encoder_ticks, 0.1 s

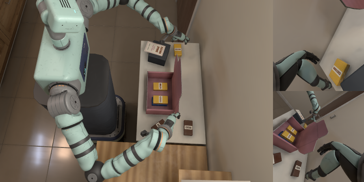R joints 28 58 -8 110 103 -77 -14, 497 -262 234, 34 6 -94, 43 88 21, 66, tips 13 0 105, 18 79 105, 4 78 105. L joints 47 55 -50 94 51 -72 58, 578 285 100, 11 24 -97, -98 17 -7, 67, tips 13 0 104, 18 -79 105, 3 -79 106. Torso joints 306. Base. Camera 330 -521 1250, 0 38 -92, 100 2 1
2368,2706,1960,3296,3216,1173,1888,66,13,0,105,18,79,105,4,78,105,2580,2672,1485,3119,2630,1231,2713,67,13,0,104,18,-79,105,3,-79,106,306,0,0,2048

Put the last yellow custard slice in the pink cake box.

2368,2706,1960,3297,3216,1174,1888,66,13,0,105,18,79,106,4,78,105,2568,2609,1482,3053,2578,1199,2801,67,13,0,104,18,-79,105,3,-79,106,306,0,0,2048
